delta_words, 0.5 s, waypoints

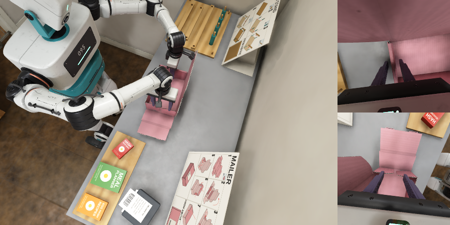R 10 873 395, 1 100 0, -96 1 29, 70. L 70 922 618, 1 100 0, -28 0 -96, 40. Base. Camera 959, 5 92 38, 100 -5 0

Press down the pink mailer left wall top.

R left 1 down 11 near 1 tipleft 1 open 2 L right 6 up 59 away 17 tipaway 0 B500500500
